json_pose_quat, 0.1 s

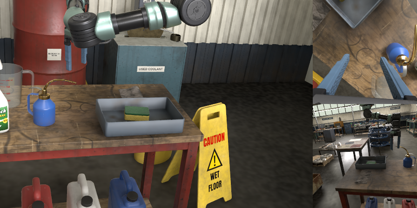R 414 260 207, 9 -5 -99, -65 75 -10, 70. Camera -1005 468 731, 85 -32 -42, -30 -95 12
{"arm": {"position": [0.414, 0.260, 0.207], "rotation": [0.032, -0.349, 0.936, -0.040], "gripper": 0.070}}

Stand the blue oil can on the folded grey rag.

{"arm": {"position": [0.389, 0.306, 0.212], "rotation": [0.021, -0.406, 0.913, -0.024]}}
